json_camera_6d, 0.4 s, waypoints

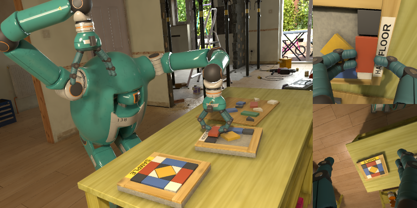R -215 -96 905, 10 95 28, 76 -26 59, 126, tips 0 -75 146, 12 74 147, -12 74 147. L 236 107 1055, 11 95 28, -89 -3 46, 31, tips 0 26 130, 12 -23 131, -12 -23 130. Base. Camera 468, -10 -95 -28
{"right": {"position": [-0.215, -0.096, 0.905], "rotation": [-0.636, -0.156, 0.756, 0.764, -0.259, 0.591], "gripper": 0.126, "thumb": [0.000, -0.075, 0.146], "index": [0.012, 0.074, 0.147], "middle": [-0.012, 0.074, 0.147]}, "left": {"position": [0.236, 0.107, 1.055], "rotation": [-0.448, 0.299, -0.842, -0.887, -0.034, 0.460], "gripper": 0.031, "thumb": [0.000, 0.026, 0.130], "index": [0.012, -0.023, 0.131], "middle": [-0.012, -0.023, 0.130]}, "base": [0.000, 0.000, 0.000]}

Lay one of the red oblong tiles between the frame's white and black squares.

{"right": {"position": [-0.215, -0.096, 0.905], "rotation": [-0.636, -0.155, 0.756, 0.764, -0.259, 0.591], "gripper": 0.126, "thumb": [0.000, -0.075, 0.146], "index": [0.012, 0.074, 0.147], "middle": [-0.012, 0.074, 0.147]}, "left": {"position": [0.237, 0.114, 1.057], "rotation": [-0.448, 0.299, -0.843, -0.887, -0.034, 0.460], "gripper": 0.016, "thumb": [0.000, 0.019, 0.126], "index": [0.012, -0.017, 0.128], "middle": [-0.012, -0.018, 0.128]}, "base": [0.000, 0.000, 0.000]}
